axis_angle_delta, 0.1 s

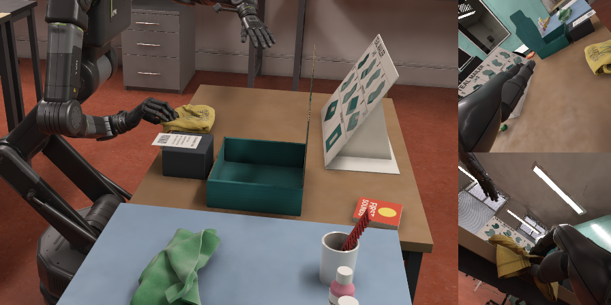R 265 -94 780, 97 0 -26, 26 -1 97, 3, tips 15 37 124, 21 54 126, 4 56 125, -13 50 122, -27 52 110. L 474 162 920, 14 -31 -94, -37 86 -34, 30, tips 56 -104 74, 27 -143 97, 5 -154 101, -17 -145 97, -40 -123 85. Base. Camera 685 -1744 1468, -13 89 -43, 99 16 3

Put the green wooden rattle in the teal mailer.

right position: 0.1 0.0 0.0; gripper: 0.0; thumb: 0.1 1.1 -0.3; index: -0.1 -0.7 -0.2; middle: 0.0 -0.3 -0.1; ring: 0.1 -0.1 0.0; little: 0.0 0.0 0.0
left position: 0.0 0.0 0.0; gripper: 2.9; thumb: 0.0 0.0 0.0; index: 0.0 0.0 0.0; ring: 0.0 0.0 0.0; little: 0.0 0.0 0.0
base: 0.0 0.0 0.0
